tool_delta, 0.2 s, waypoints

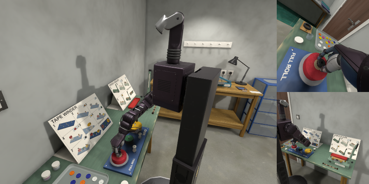R -105 610 569, 0 100 -3, -67 -2 -74, 4, tips 0 28 104, 26 50 105, 6 37 59, -8 34 52, -18 34 47. Base. Camera 686, 0 38 93, 100 -1 0

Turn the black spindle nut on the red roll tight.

R500500500500500500496t510508499i494491497m500500500r500500500l500500500 B500500500
